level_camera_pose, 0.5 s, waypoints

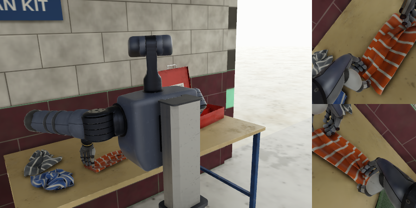R -203 666 1398, 1 100 0, -75 1 66, 37, tips 15 21 124, 21 73 125, 4 72 125, -13 73 121, -28 75 109. L -388 671 1285, 9 97 -23, 38 -25 -89, 36, tips 15 -21 124, 21 -72 126, 4 -73 125, -12 -73 121, -28 -75 109. Base. Camera 697, -1 25 97, 100 4 0
R449666599501600500425501566037t500500500i500500500m500500500r500500500l500500500 L403668571509597477538475411036t500500500i500500500m500500500r500500500l500500500 B500500500

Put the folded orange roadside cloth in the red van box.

R449664599501600500425501566017t501516498i500492499m500495500r500493500l500493500 L404664571509597479539477411029t500498500i500502500m500504500r500504500l500503500
